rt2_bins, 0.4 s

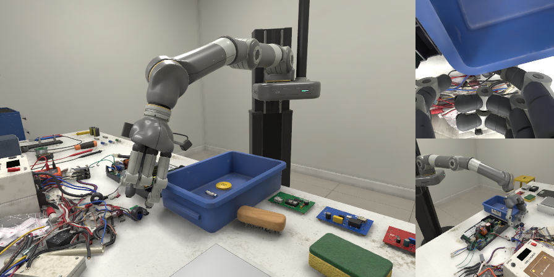R 787 -516 55, 31 -27 -91, 86 48 15, 17, tips 0 -65 174, 30 11 178, 0 -24 130, -30 -24 130. Camera 1273 -342 293, -97 -2 -23, -1 100 -5

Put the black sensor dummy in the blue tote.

0 128 128 111 128 128 128 226 128 128 128 128 128 128 128 128 128 128 128 128
